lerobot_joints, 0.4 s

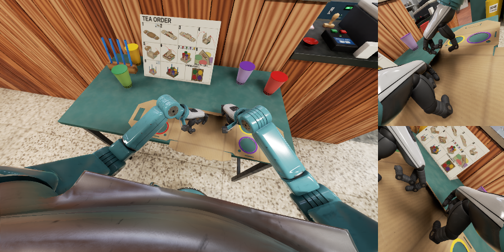R joints 30 20 -39 108 14 -73 25, 508 -90 19, 7 3 -100, 94 34 8, 29, tips 16 17 107, 16 77 108, 6 44 74. L joints 27 14 -34 102 36 -72 4, 455 25 -1, -16 -20 -97, -78 62 0, 29, tips 16 -16 107, 16 -77 108, 6 -43 74. Torso joints 274. Base. Camera 147 13 532, 50 10 -86, 20 -98 0
{"right_j1.pos": 30.4, "right_j2.pos": 20.3, "right_j3.pos": -39.1, "right_j4.pos": 108.1, "right_j5.pos": 13.5, "right_j6.pos": -72.6, "right_j7.pos": 25.2, "right_grip.pos": 30, "right_thumb_x.pos": 15.8, "right_thumb_y.pos": 16.8, "right_thumb_z.pos": 106.6, "right_index_x.pos": 16.0, "right_index_y.pos": 77.4, "right_index_z.pos": 107.6, "right_middle_x.pos": 5.8, "right_middle_y.pos": 43.8, "right_middle_z.pos": 73.9, "left_j1.pos": 27.3, "left_j2.pos": 13.8, "left_j3.pos": -33.7, "left_j4.pos": 101.9, "left_j5.pos": 35.7, "left_j6.pos": -71.8, "left_j7.pos": 4.2, "left_grip.pos": 30, "left_thumb_x.pos": 15.6, "left_thumb_y.pos": -16.5, "left_thumb_z.pos": 106.7, "left_index_x.pos": 16.0, "left_index_y.pos": -77.0, "left_index_z.pos": 107.6, "left_middle_x.pos": 6.0, "left_middle_y.pos": -43.5, "left_middle_z.pos": 74.0, "t1.pos": 273.6, "forward.pos": 0.0, "left.pos": 0.0, "turn_left.pos": 0.0}

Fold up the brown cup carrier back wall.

{"right_j1.pos": 36.6, "right_j2.pos": 18.1, "right_j3.pos": -38.4, "right_j4.pos": 104.1, "right_j5.pos": 18.1, "right_j6.pos": -78.7, "right_j7.pos": 23.1, "right_grip.pos": 28, "right_thumb_x.pos": 15.7, "right_thumb_y.pos": 16.6, "right_thumb_z.pos": 106.3, "right_index_x.pos": 16.9, "right_index_y.pos": 73.0, "right_index_z.pos": 107.4, "right_middle_x.pos": 5.8, "right_middle_y.pos": 43.8, "right_middle_z.pos": 74.8, "left_j1.pos": 26.8, "left_j2.pos": 14.0, "left_j3.pos": -33.7, "left_j4.pos": 101.5, "left_j5.pos": 35.6, "left_j6.pos": -71.0, "left_j7.pos": 3.6, "left_grip.pos": 31, "left_thumb_x.pos": 13.3, "left_thumb_y.pos": -15.5, "left_thumb_z.pos": 106.8, "left_index_x.pos": 15.9, "left_index_y.pos": -76.9, "left_index_z.pos": 107.6, "left_middle_x.pos": 6.0, "left_middle_y.pos": -44.2, "left_middle_z.pos": 74.1, "t1.pos": 273.3, "forward.pos": 0.0, "left.pos": 0.0, "turn_left.pos": 0.0}
